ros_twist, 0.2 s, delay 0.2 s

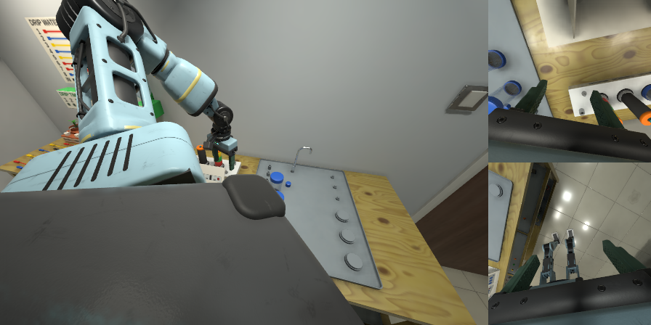R 325 -168 348, 0 0 -100, 0 -100 0, 110. L 248 580 187, -1 1 -100, -46 89 1, 76. Base. Head 66 39. Camera 114 78 609, 32 71 -63, 91 -41 0

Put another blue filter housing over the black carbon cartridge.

right_twist: {linear: {x: 0.000, y: 0.000, z: 0.000}, angular: {x: 0.00, y: 0.00, z: 0.00}}
right_gripper: {position: 0.110}
left_twist: {linear: {x: 0.067, y: -0.056, z: -0.005}, angular: {x: -0.01, y: -0.03, z: 0.71}}
left_gripper: {position: 0.076}
cmd_vel: {linear: {x: 0.000, y: 0.000}, angular: {z: 0.00}}
head: {pan: 0.00, tilt: 0.00}
